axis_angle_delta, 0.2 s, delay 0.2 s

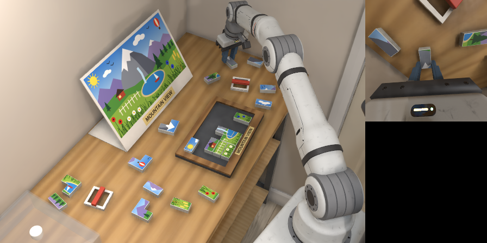R 692 -436 22, 13 -4 -99, 32 95 0, 27. Base. Camera -88 724 1136, 45 -52 -73, -75 -66 0

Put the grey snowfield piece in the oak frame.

position: -0.3 0.6 3.6; rotation: -0.08 -0.10 0.99 0.3; gripper: 2.2
base: 0.0 0.0 0.0
